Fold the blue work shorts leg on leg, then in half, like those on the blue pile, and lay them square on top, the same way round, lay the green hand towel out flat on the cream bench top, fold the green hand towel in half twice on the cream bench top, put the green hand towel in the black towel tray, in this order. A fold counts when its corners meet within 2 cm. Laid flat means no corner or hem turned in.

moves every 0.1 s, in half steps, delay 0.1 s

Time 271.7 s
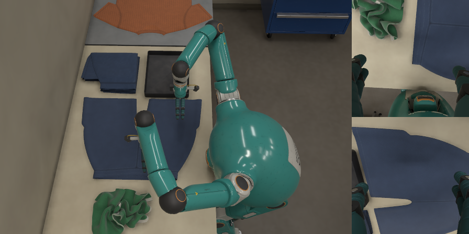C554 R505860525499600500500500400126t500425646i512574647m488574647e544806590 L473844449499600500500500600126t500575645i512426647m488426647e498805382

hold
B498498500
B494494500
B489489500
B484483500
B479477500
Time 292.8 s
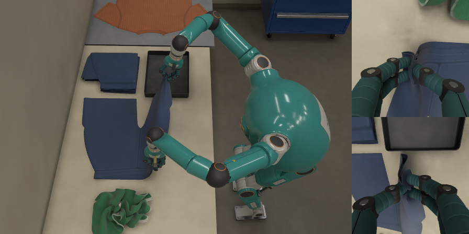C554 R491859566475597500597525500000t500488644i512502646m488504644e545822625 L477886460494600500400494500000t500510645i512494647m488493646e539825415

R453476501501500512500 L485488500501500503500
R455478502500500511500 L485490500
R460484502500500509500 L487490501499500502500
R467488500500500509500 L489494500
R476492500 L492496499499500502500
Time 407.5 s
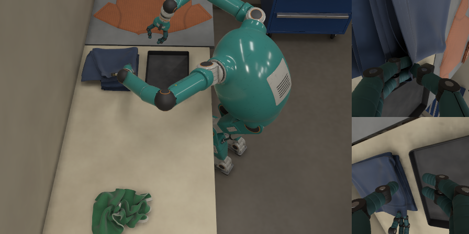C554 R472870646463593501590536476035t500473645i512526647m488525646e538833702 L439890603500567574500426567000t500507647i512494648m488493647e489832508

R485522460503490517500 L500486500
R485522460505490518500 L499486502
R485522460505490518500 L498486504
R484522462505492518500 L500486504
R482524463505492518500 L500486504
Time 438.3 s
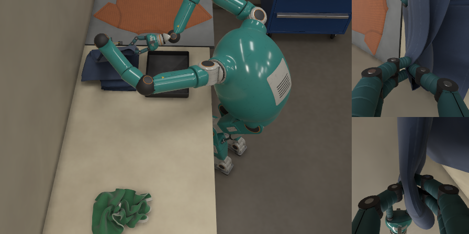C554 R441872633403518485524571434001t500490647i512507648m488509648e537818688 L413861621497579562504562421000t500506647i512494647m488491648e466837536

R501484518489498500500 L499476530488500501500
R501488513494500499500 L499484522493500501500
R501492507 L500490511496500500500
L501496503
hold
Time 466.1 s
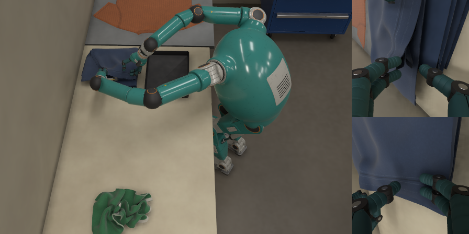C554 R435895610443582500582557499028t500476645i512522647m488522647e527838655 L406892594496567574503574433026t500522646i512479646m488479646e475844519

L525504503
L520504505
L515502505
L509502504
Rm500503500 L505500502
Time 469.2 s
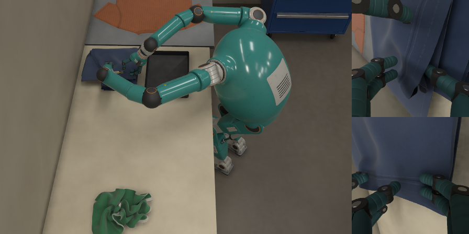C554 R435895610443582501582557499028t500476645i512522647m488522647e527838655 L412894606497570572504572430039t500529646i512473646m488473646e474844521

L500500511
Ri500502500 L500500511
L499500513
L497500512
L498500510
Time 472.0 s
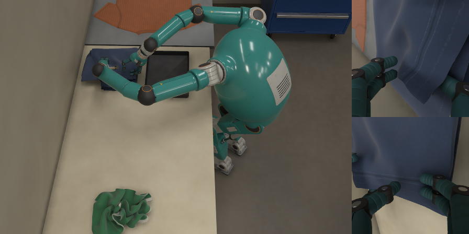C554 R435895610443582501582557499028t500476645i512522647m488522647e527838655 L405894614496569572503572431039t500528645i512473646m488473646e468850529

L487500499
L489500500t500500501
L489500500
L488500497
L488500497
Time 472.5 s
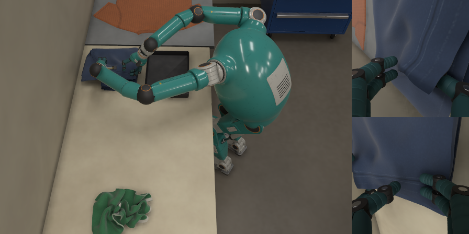C554 R435895610443582501582557499028t500476645i512522647m488522647e527838655 L402894614496569572503572431039t500529646i512473646m488473646e467851531

L490500498
Ri500501500m500502501 L490498498
L490498498
L491500496
hold
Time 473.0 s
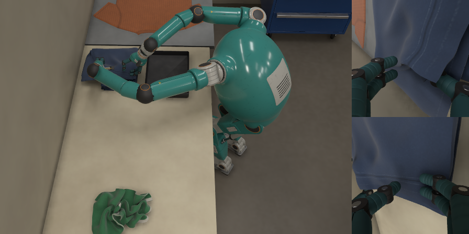C554 R435895610443582501582557499028t500476645i512522647m488522647e527838655 L399894613496569572503572431039t500529646i512473646m488473646e466852533

L498500499
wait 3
L500500496
Ri500502500 L501500492
L500500489
L500500489
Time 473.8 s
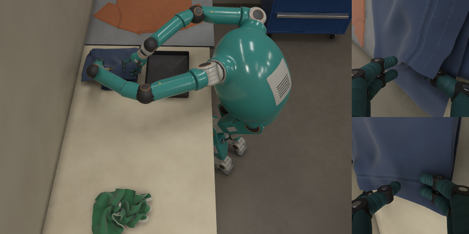C554 R435895610443582500582557499028t500476645i512522646m488522647e527838655 L399894611496569572503572431039t500529646i512473646m488473646e466852533

L500500489
Rm500503500 L500500489
L500500489
Ri500501501 L500502489
L499502488
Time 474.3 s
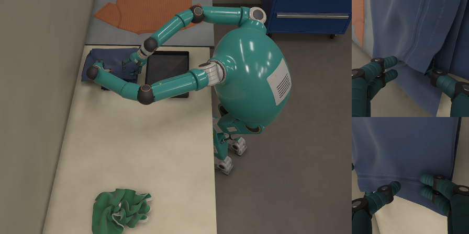C554 R435895610443582500582557499028t500476645i512522646m488522646e527838655 L399894608496569572503572431039t500529646i512473646m488473646e467851531

L499500488
L499498488
Rm500502501 L500500489
L499500488
L496500489
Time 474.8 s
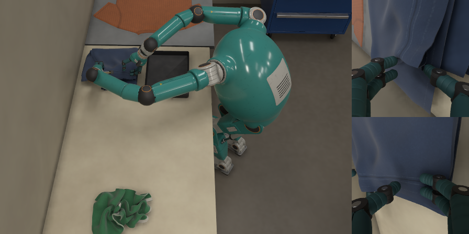C554 R435895610443582500582557499028t500476645i512522647m488522646e527838655 L399894605496569572503572431039t500529646i512473646m488473646e467851530

L496500489
L496500489
L496500489
L496500489
L494500489
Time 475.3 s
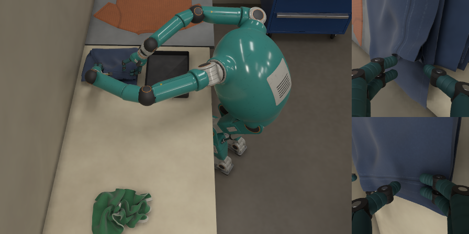C554 R435895610443582500582557499028t500476645i512522647m488522647e527838655 L398894602496569572503572431039t500529646i512473646m488473646e468851529

L493498490
L495498491
L495498491
L493500490
L493500490
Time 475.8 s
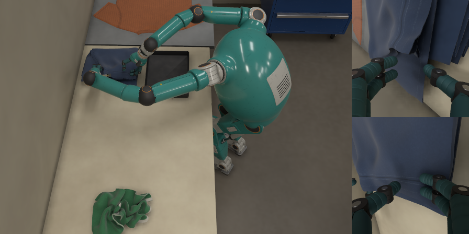C554 R435895610443582500582557499028t500476645i512522647m488522647e527838655 L396893599496569572503572431039t500529646i512473646m488473646e467851529

L493498492
L493496492
L493496492
L493498492
L494498493
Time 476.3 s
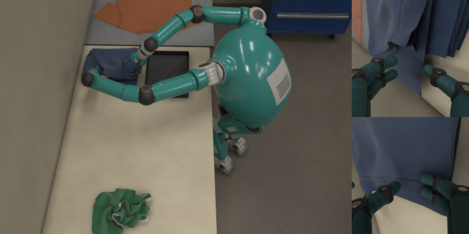C554 R435895610443582500582557499028t500476645i512522647m488522647e527838655 L394892597496569572503572431039t500529646i512473646m488473646e467851530

L493496492
Ri500502500 L492496494
L492496494
Rm500502501 L494496495
L496498498
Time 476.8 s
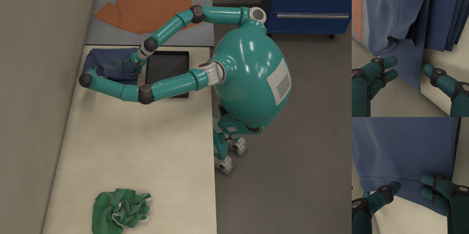C554 R435895610443582500582557499028t500476645i512522647m488522647e527838655 L392891595496569572503572431039t500529646i512473646m488473646e466852532

hold
hold
Ri500501500 L497496507498498499500
L494490517496496498500
L492482527494492499500
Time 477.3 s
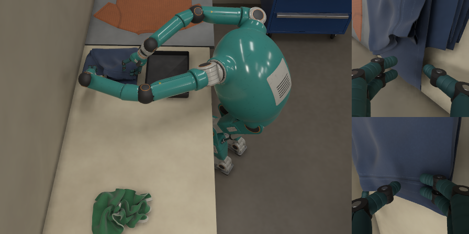C554 R435895610443582501582557499028t500476645i512522646m488522647e527838655 L392891596496570571504571430039t500529646i512473646m488473646e466852533

L488478536492488499500
L488476547490486498500
L486480555487484499500
Ri500502501 L488484560487482499500
L492490562487482499500
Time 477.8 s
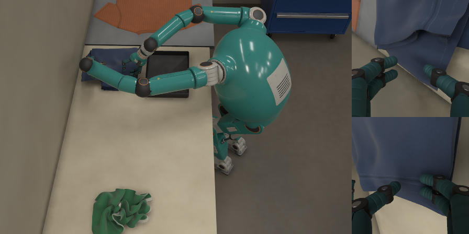C554 R435895610443582501582557499028t500476645i512522646m488522647e527838655 L388885608489576563515564425039t500529646i512473646m488473646e463849540

Rm500502500 L493498563487484499500
L495504564488484497500
L498508563489484495500
L499512561488484497500e491490555
L498516554490486498500e495492550
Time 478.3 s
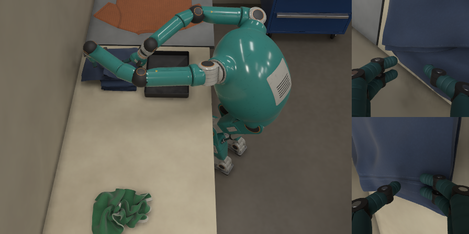C554 R435895610443582501582557499028t500476645i512522647m488522646e527838655 L387886625483584552529555422039t500529646i512473646m488473646e459847553

L500516544494488499500
Ri500501500 L501516531494492499500
L501510522496496498500
L499506513498498499500
Rm500502501
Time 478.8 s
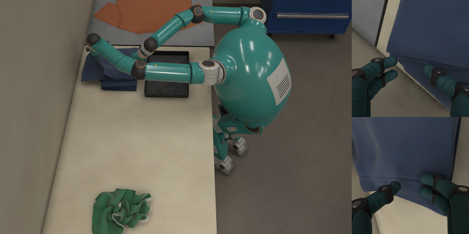C554 R435895610443582501582557499028t500476645i512522646m488522646e527838655 L387889635480587546536550421039t500529646i512473646m488473646e458846564

hold
hold
L500502500
L500504500
L498506499
L498506499
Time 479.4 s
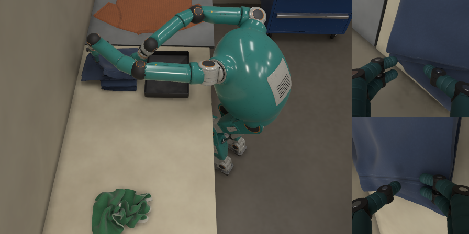C554 R435895610443582500582557499028t500476645i512522646m488522647e527838655 L386890635480587545536550421039t500529646i512473646m488473646e458846565

L497506501
Ri500501501 L497506501
L500506500
L500506500500498500500
L498506499
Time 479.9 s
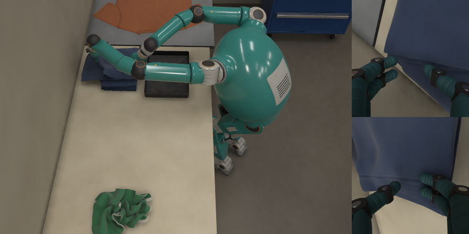C554 R435895610443582500582557499028t500476645i512522647m488522647e527838655 L386892635480587545536550421039t500529646i512473646m488473646e458847565

L498506499
L500506500
L500504500
Ri500502500 L500504500
L500506500
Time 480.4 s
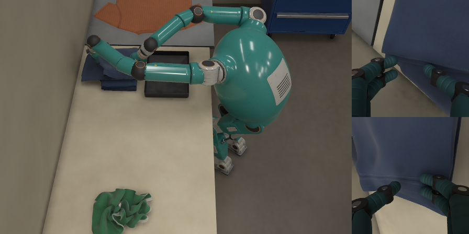C554 R435895610443582501582557499028t500476645i512522647m488522647e527838655 L386893635479587545537550422039t500529646i512473646m488473646e458848565

L500508500
L498506499
L498506499
L500506500
L500506500
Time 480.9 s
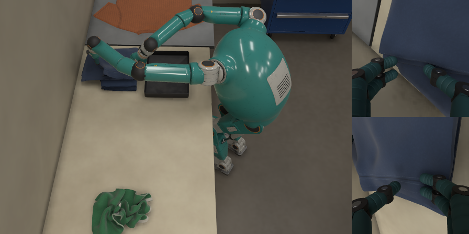C554 R435895610443582500582557499028t500476645i512522647m488522647e527838655 L386895635479587545537550422039t500529646i512473646m488473646e458848565

Ri500501500 L500506500
L500506500
L500506500
L500506500
R500500500 L500500500t500501500
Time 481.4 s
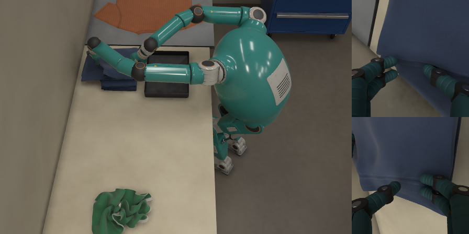C554 R435895610443582501582557499028t500476645i512522646m488522647e527838655 L386896635479587545537550422038t500528645i512473646m488473646e458849564

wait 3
Lt500502500
hold
hold
L499500502
Rm500502500 L498502504502500501500
L499502508
L499502508
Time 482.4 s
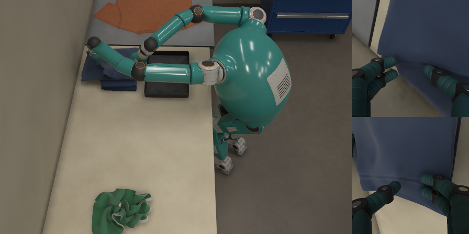C554 R436895610443582501582557499028t500476645i512522646m488522647e527837655 L386896635479586546537550422039t500529645i512473646m488473646e458849565

L499502513t500501501
L499502513
L498502510499502502500t500500501
Ri500502501 L498502510
L499504508
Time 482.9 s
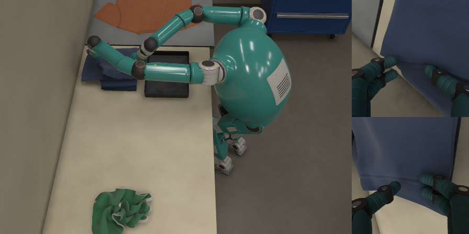C554 R436895610443582501582557499028t500476645i512522646m488522646e527837655 L386896638479586546536550421040t500530646i512473646m488473646e458849567

L498504505
hold
Rm500502501 Lt500499500
Ri500501500
hold
L499502502
L499494502
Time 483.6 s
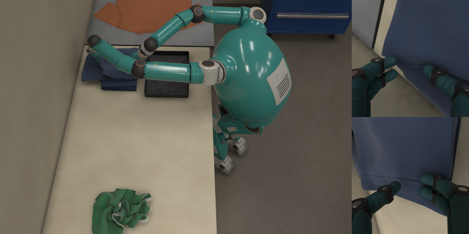C554 R436895610443582501582557499028t500476645i512522647m488522647e527837655 L385896639479586545536550421039t500528646i512473646m488473646e458849569

L500486500
L499474497
Rm500501500 L501464494501502498500
L504462482501506498500
L510464469500510500500
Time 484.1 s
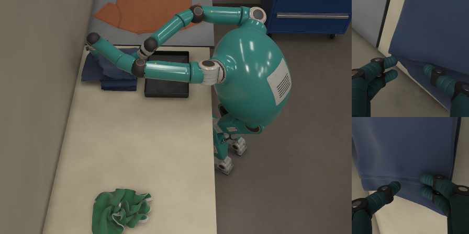C554 R436895610443582500582557499028t500476645i512522647m488522647e527837655 L385890638480586546536550421039t500528646i512473646m488473646e458847569

L514468460500512500500
Ri500501500 L515474456500512500500
L517484453500512500500
L520490452500514500500
L520494450501516498500
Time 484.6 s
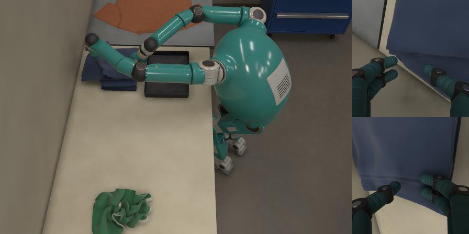C554 R436895610443582500582557499028t500476645i512522647m488522646e527837655 L389883628484586548527550418039t500528646i512473646m488473646e459844558

L521494453501518498500
L521496453500518500500
Rm500502501 L523498453500516500500
L521498459501514498500
L518500464499512497500
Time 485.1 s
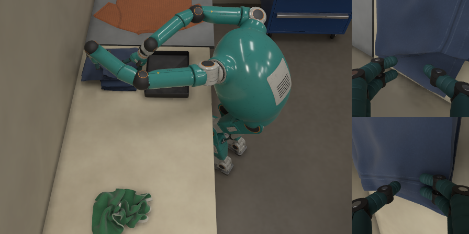C554 R436895610443582500582557499028t500476645i512522647m488522646e527837655 L396881614492586550513551415039t500528646i512473646m488473646e462843545

L513500475498508499500
L510500483500506500500
hold
Rm500501500
hold
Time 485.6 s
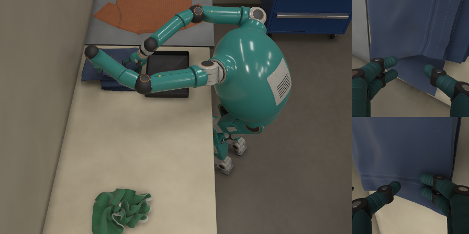C554 R436895610443582500582557499028t500476645i512522647m488522647e527837655 L399881608496586550507551414039t500528646i512473646m488473646e464842539

L500500500
L502502501
L504504506
L509508515
L513514524
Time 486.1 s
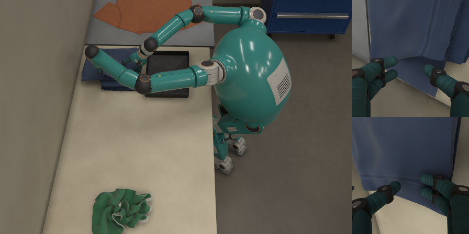C554 R436895610443582501582557499028t500476645i512522646m488522647e527837655 L400881609496586550507551414039t500528646i512473646m488473646e464843539

L515516529
L513514525498502499500
L511510518
L507506510
hold
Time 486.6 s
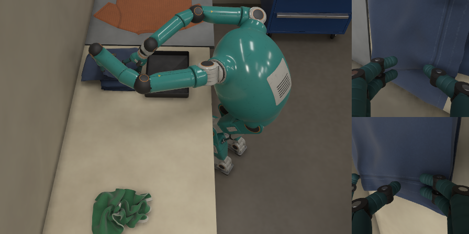C554 R436895610443582501582557499028t500476645i512522646m488522647e527837655 L403885615496587550507550414039t500528646i512473646m488473646e463844540

hold
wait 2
L498504499
L498508499
L498510499
Ri500502501 L499508497
